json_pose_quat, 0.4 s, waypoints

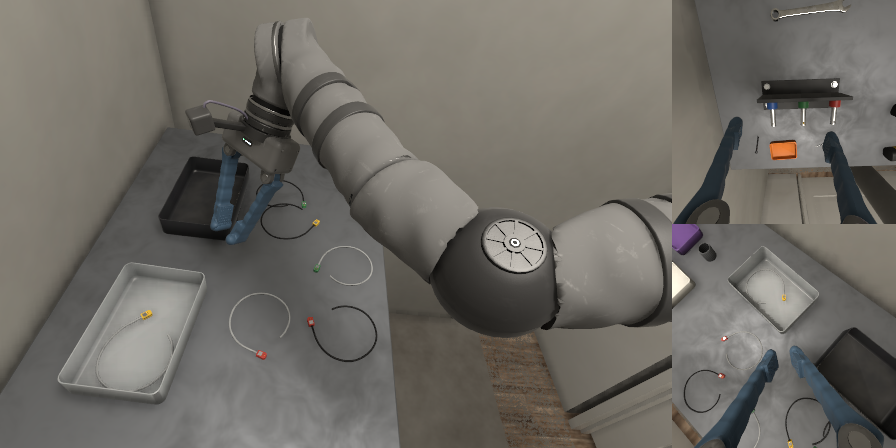R 677 -283 103, 21 37 -90, 88 -48 1, 19. L 441 615 157, 0 0 -100, 0 -100 0, 124. Camera 496 55 518, 6 -69 -72, -97 -22 14
{"right": {"position": [0.677, -0.283, 0.103], "rotation": [0.108, -0.838, -0.500, -0.190], "gripper": 0.019}, "left": {"position": [0.441, 0.615, 0.157], "rotation": [0.000, 1.000, 0.000, 0.001], "gripper": 0.124}}

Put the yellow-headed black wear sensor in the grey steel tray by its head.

{"right": {"position": [0.588, -0.409, 0.088], "rotation": [0.125, -0.799, -0.561, -0.178]}}
